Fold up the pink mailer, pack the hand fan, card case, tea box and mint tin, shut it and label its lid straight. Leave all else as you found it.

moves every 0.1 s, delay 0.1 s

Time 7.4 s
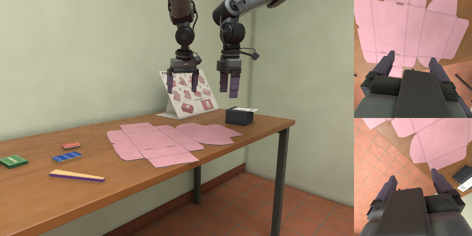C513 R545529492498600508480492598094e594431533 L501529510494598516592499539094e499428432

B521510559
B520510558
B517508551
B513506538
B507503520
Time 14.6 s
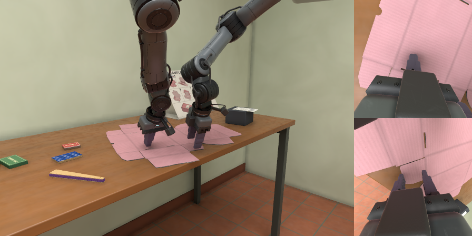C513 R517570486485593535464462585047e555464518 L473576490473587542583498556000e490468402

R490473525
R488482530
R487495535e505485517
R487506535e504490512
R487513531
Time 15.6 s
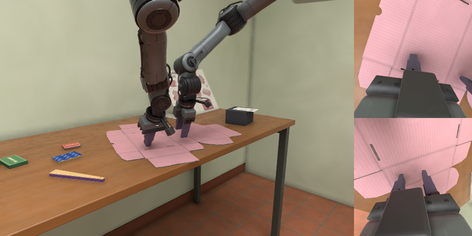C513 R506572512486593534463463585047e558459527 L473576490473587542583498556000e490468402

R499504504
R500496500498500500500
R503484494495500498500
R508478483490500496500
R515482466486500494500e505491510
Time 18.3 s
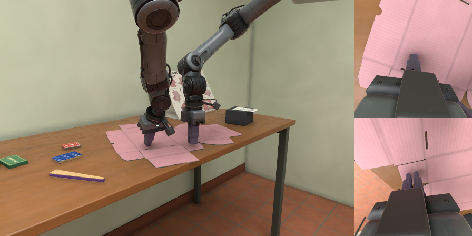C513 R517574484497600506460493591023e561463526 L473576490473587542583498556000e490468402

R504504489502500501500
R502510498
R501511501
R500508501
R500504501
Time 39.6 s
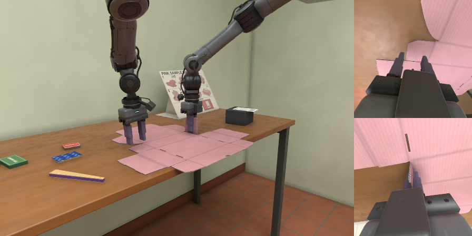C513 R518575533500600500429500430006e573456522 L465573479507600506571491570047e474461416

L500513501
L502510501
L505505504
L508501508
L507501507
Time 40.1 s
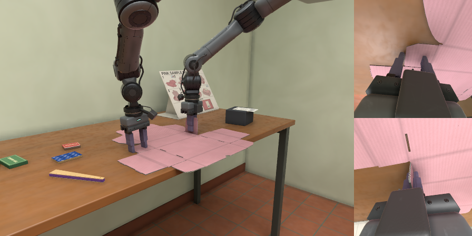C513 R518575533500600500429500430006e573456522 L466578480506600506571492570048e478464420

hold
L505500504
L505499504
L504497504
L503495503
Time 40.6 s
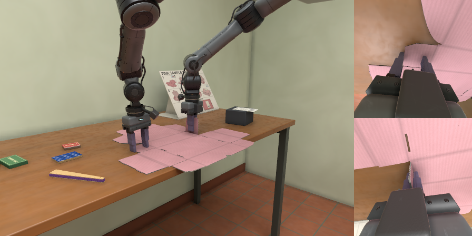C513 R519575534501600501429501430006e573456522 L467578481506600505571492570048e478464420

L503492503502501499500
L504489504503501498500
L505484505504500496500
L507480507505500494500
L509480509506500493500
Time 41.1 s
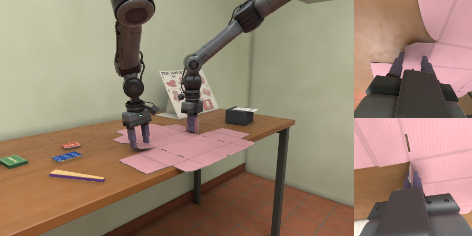C513 R519575534501600501429502430007e573456522 L468572482509599509571488570048e473461415

L508483508507500493500
L500489499508500492500e488495480
L490498490509501491500e489498477
L487514487508500491500
L491525492507500493500
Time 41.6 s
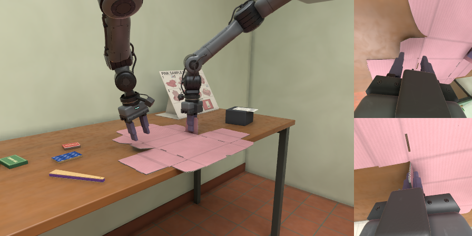C513 R518575533500600500429500430006e573456522 L466567480522595522568469566047e469461406

L502521501504500496500
L508507507
L511488512
L514475514
L519471518
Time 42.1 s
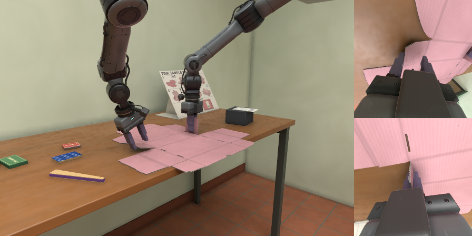C513 R519575534501600500429501430006e573456522 L468571482526593526566463565047e470462407

L523476521
L527488525e505497515
L529500528e512502523
L527509526e517507525
R500500500500500500540 L523515520e519510523
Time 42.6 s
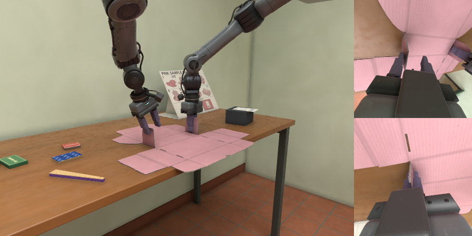C513 R518575533500600500429500430006e573456522 L482564496526593526566463565047e474462415

L516518514e518510519
L511519510e517509516
L507515507
R500500500 L505510504
L503506503
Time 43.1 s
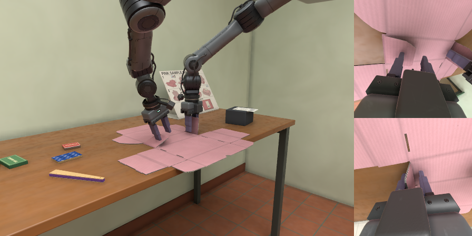C513 R518575533500600500429500430046e573456521 L489572502527593526566463565047e482466424

R500497499 L502501502
R502481500 L498490498498500503500
R503463501 L493478494495500506500
R503455501 L487471490492500508500
R506458497 L483469485491500509500
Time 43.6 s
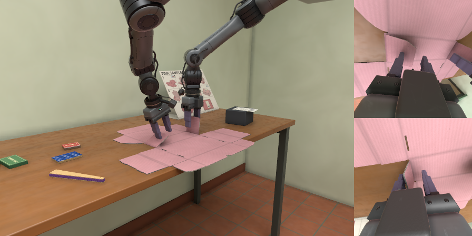C513 R519564533500600500429500430046e578446531 L487567501521596521568470567047e478462422

R520476489499500500500 L482469483490500510500
R535494481498500501500 L485472480490500510500
R542502477498500501500 L497485470493500506500e485487487
R542504476498500501500 L508498458
R540506475498500501500e531499513 L512504451
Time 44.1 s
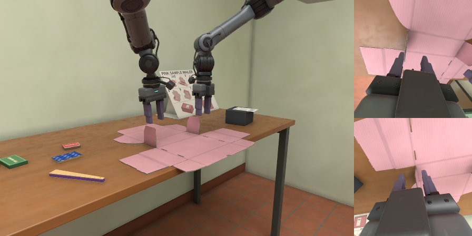C513 R535556525498600499429498430046e594441543 L482554488506600507571491570047e469454415

R540509476498500501500e529502510 L514505452
R538512477499500501500e527506507 L515506455
R537516476499500501500e524510504 L516509456
R536519475498500501500e523512502 L518513457
R535520476498500501500e522513501 L520517459
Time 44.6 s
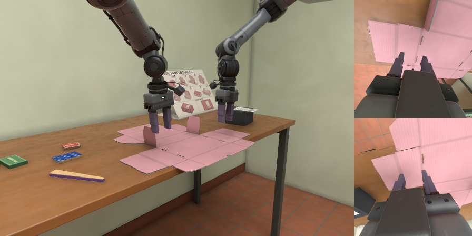C513 R556562512496600496429495430046e608445546 L490558462506600506571491570047e464457394

R535520477499500502500e521514499 L522519461
R532519478499500502500e524516498 L522521462
R520512486e518512498 L523521463
L521520466
R499500501 L511512480
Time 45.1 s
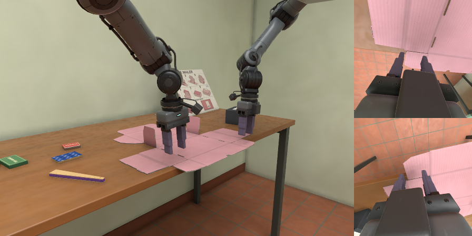C513 R571571502494600494429491430046e617452545 L503569441506600506571491570047e466462380

hold
hold
hold
R502504501 L502504502
R504508503 L504508504
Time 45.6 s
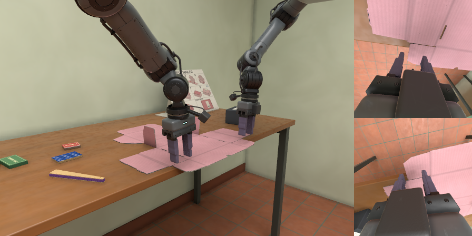C513 R571571502494600494429491430046e618452545 L505571438506600506571491570047e466463379

R505511502498500501500 L504512502501500499500
R503513499497501503500 L503513499503501498500
R501513498498501503500 L501512498503500498500
R499510497498500502500 L501510500502500498500
R494505496 L504506505
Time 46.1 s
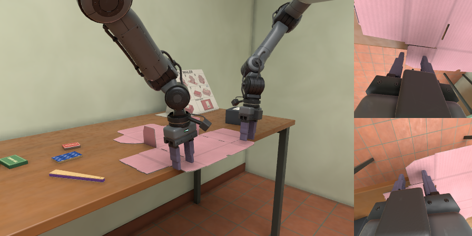C513 R573577502491599491429487431046e620455544 L507578438509599509571487569047e468466378

R492501493 L508502507
R495500495 L506499505
R497499497
R497498497 L503498503
R496497497 L503497503
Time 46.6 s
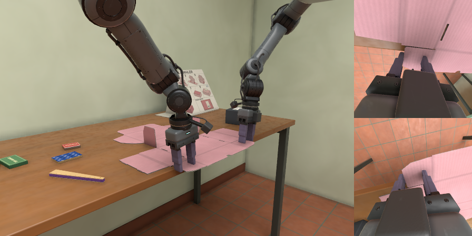C513 R571578501491599491429487431047e618456543 L508579440509599509571487569048e469467380

R496496497 L503495503
R496495497 L503494504
R495492497 L504492504e497495503
R494488496 L505489505
R493483494498500503500 L506484506502500497500
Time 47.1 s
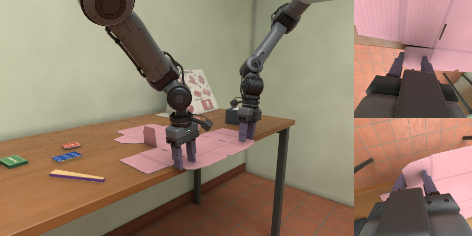C513 R571576501491599491429488431048e619454544 L509576440509599509571488569048e468465380

R491480492496500504500 L508480508504500496500
R490481491495500505500 L510480509505500495500
R490483492494500507500 L509483509506500493500
R500490502493500508500 L498491500507500492500
R510499513492500508500 L487499491508500492500
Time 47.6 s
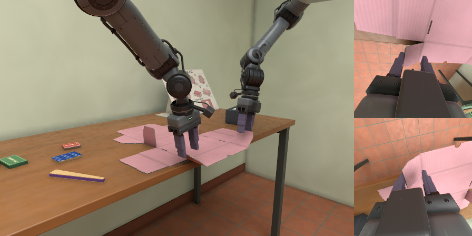C513 R568566498484597484430477432047e627450547 L511566443516597516570477568047e466461374

R512515513492500508500 L486514489508500492500
R508526508494500507500e512509496 L491526492507500493500
R501521500496500504500 L499521499
R493507493 L506507507
R488488490 L511488513e498498508
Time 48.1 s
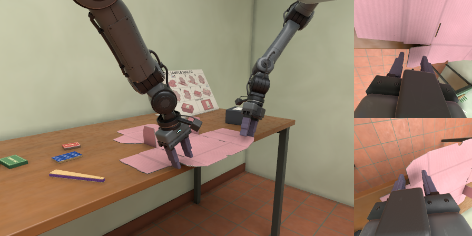C513 R571574502474593473434462435046e632453545 L507574440527593526566463565047e467463367

R486474488 L514474514500500500500e495492507
R481471483 L518471517e496495510
R478477479 L522477520e498501515
R474488475 L526488524e502509524
R472500473 L528500527e507515530
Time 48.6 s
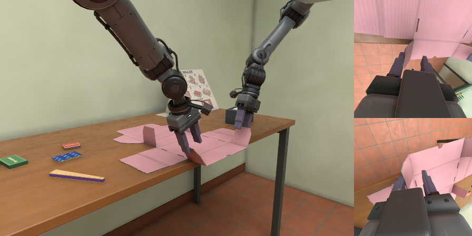C513 R561563493473593474434463435047e625451546 L517563449526593526566463565047e466462375

R473510475 L527510525e511518530
R478516479 L523515521
R484518484 L517518515
R489518489 L512519510
R493514493 L507515506
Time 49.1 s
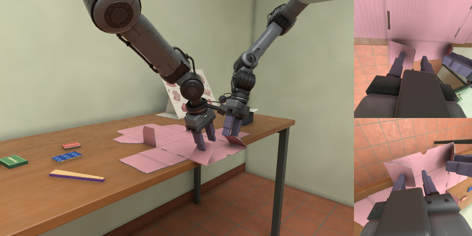C513 R549569481474593474434463435047e611460540 L529570461526593526566463565047e472471388

R496510495 L505510504
R497506497 L503506503
R498502499501500500500 L502501502
R502490502503500498500 L498489498498500502500
R507478506505500495500 L493478494495500505500
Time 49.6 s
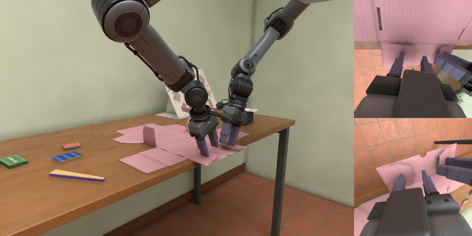C513 R548573479474593475433464435046e609461539 L531573462526593526567464565047e473473390

R512471512507500492500 L488472490492500508500e490484510
R515469515509500490500 L484469486491500510500e489482514
R517469517510500489500 L482469484490500511500e491483517
R515472518510503489482 L482472486490502511517
R502483522506519492500e488487501 L484482503493515508500
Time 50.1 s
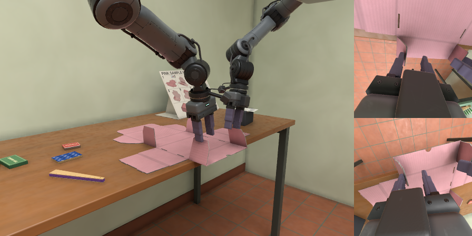C513 R555557486489599490429485431046e604450543 L523557455510599511571485569047e468464397

R488495526502537496500 L486494521496528504500
R481500528501544497500 L488500529498533502500
R480500527501545498500 L489503530499533502500
R479500526500545499500 L490507528499534502500
R480501527500545499500 L493511528500534502500
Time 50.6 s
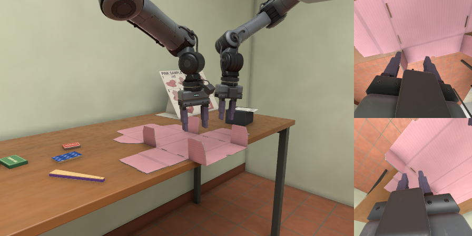C513 R547554501493600500400493496029e603451542 L516555467506600501597494523064e471459413

R480500527500545499500e492504496 L496515527500534502500e514494531
R480500526500545499500e490504495 L497518524500534502500e516495531
R480500527500545499500e490506494 L499521523501534502500e518499527
R480501527499545499500e490506493 L501523521501534502500e520501524
R480500526499545499500e489506493 L502524519502533502500e521502523
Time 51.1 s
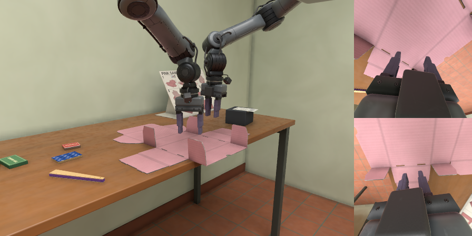C513 R536554515497600503432496574029e598454539 L514565481502600499591497458064e481458430

R480500527499545499500e488506492 L501522518502531502500
R479500526499545500500e486506491 L500513511501519501500
R480500526499545500500e485504491 L500504504
R480501526499545500500 L499501499500501500500
R479501527500545501500 L500500499
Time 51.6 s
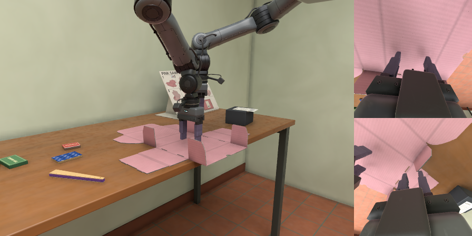C513 R524554530501600501513499599029e590457534 L514573487500600500570500429064e486458435

R480500527500545501500
R482500525499542501500
R488500515500525501500
R496500505500508500500
hold
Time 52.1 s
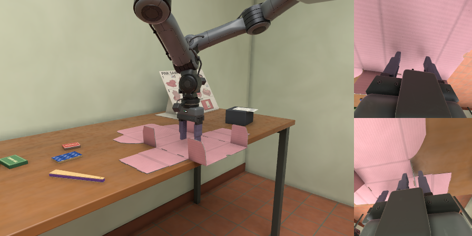C513 R515554541500600500572500570029e582458528 L514573487500600500570500428064e486458435

hold
R499509502501499500497 L499508501
R498519502 L499515502
R498522499 L500514501
R498519499 L500509500
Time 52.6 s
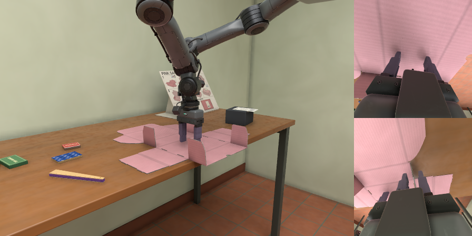C513 R515560542500600500571500570029e578460524 L514577488500600500570500428064e489461436

R498514499500500501497 L500507500
R499510499500500501497 L500507500
L500507500500499500500
R500502500500500500497
R500500501
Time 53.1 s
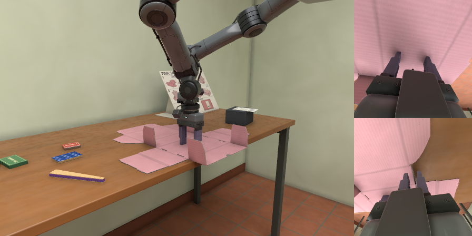C513 R514566541500600500571500570019e576461520 L514578488500600500570500428063e490462436

R501500500500500500497
hold
R501500500500500500497
hold
R500499501500500499497
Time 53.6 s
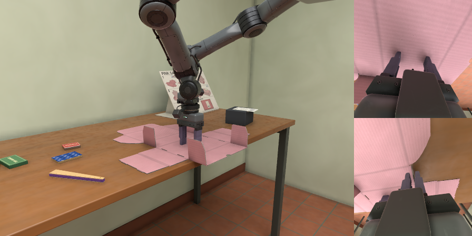C513 R514566541500600500571501570014e576461521 L514578488500600500570500428063e490462436

hold
R500500500500500500497
hold
R501500500500500500497
hold
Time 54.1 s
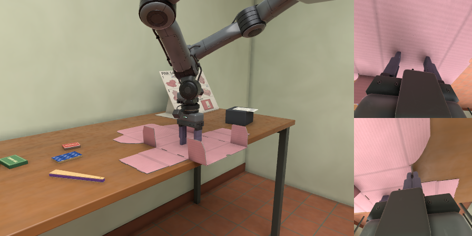C513 R514565541500600499571501570003e575461520 L514578488500600500570500428064e490462436

hold
R503500501
R504497497
R507493492501500499507
R512490487
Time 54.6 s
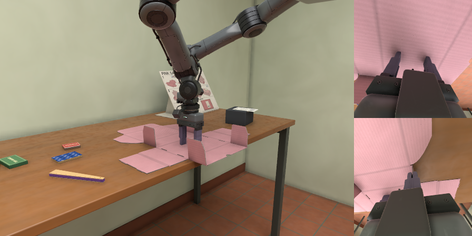C513 R514565540499600501572500570002e580462523 L514578488500600500570500428064e490462436

R516488483
R518489480e521499514
R520492478498499499507
R522495475
R522500475
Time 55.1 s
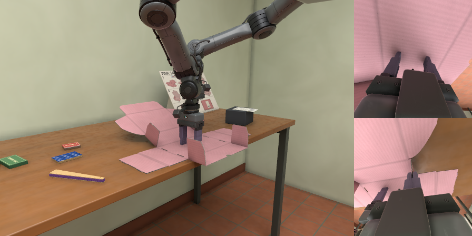C513 R522559533499600502572499570003e593463531 L514578488500600500570500428063e490462436

R523505475
R522509475
R521512476
R520514478498499499500
R517515481
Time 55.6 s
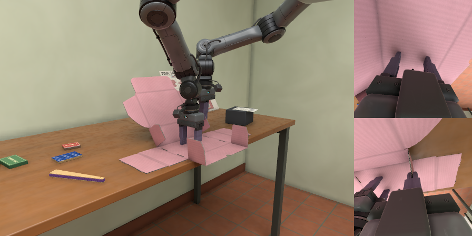C513 R532560522499600502572500569003e602467533 L514578488500600500570500428063e490462436

R515515484
R511513487
R508511490
R505511494
R503510496 L499504499501499501500
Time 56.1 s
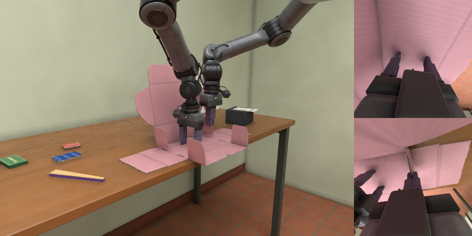C513 R537565517499600501572500570003e606470532 L514578488500600500570500428063e490462436

R501509498 L501487497503499503500
L504467493506500505500
L506456488507500506500e473477489
L509458480507500507500e478479490
L516467471506500507500e484487490
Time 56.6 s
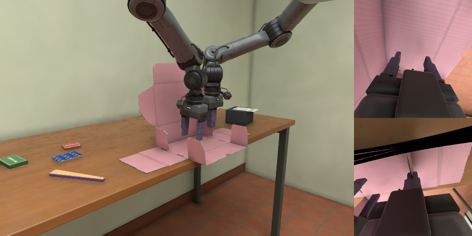C513 R538566516499600501571500570003e605470532 L517564484492599509570512429064e479453431

L519475463506500506500e489495490
L519482458507500506500e494501491
L517488456507500507500e500506495
L515495455506500507500e505512497
L511502453506500507500e508519496
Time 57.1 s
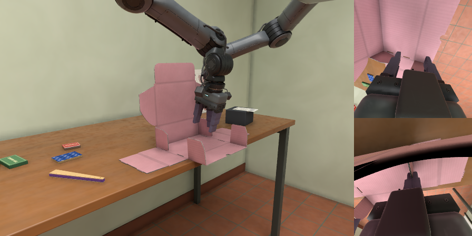C513 R538566516499600500571500570003e605470532 L527553463480596521567530432064e477455427

L506510453506500507500e509525492
L501516457507500506500e509525489
Re496498500 L488519475507500506500e502508495
L476519494506500506500e497489505
L480511503503500504500e498487508
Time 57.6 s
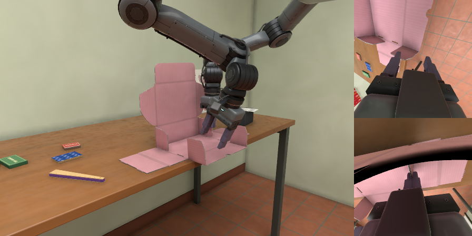C513 R538567516499600500571500570003e605470532 L526560443468589533562546437064e479461425

L493503501501500501500e500494504
Le500499500
hold
hold
R501505500500500499490
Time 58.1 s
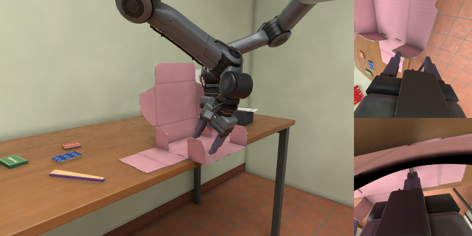C513 R538567516499600500571500570003e605470532 L523562443466587535561549438064e479459425

R501508500 L499501501
R500511500 L496502505e498497498
R501511500 L492503510500499500500e496495497
R502510499 L491503510e496494498
R502509499 L493501508e495494498
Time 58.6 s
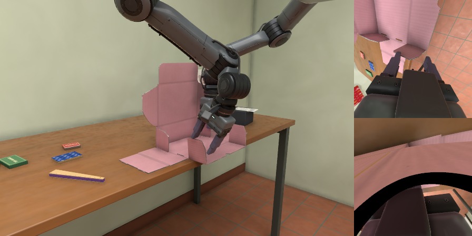C513 R537568517499600501571500570002e605470532 L520563446466587534562549438064e477457425

L495497505498500499500e492495495
L496493503497500497500e490492492
L494491504496500495500e486489486
L492490507494500494500e484489483
L489490511493500493500e485489482
